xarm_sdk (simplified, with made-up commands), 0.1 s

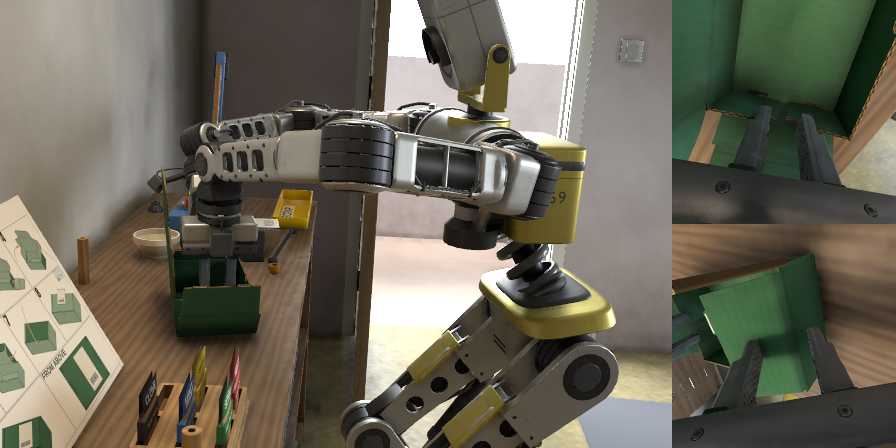R 484 -94 788, -4 55 -84, 6 -83 -55, 42. L 470 97 775, 1 -4 -100, -100 -8 -1, 24. Base. Camera 503 1254 1203, -18 -95 -26, -98 17 5
right.set_servo_cartesian([484.2, -94.2, 788.3, -146.6, 0.2, 4.2])
right.set_gripper_position(321)
left.set_servo_cartesian([469.5, 96.7, 774.8, -179.4, -2.2, -85.2])
left.set_gripper_position(188)
base.move(0.0, 0.0, 0.0)

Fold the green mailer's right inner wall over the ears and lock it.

right.set_servo_cartesian([484.5, -84.5, 777.2, -155.3, 0.4, 4.2])
left.set_servo_cartesian([469.1, 97.8, 761.3, -180.0, -2.1, -85.5])
left.set_gripper_position(201)
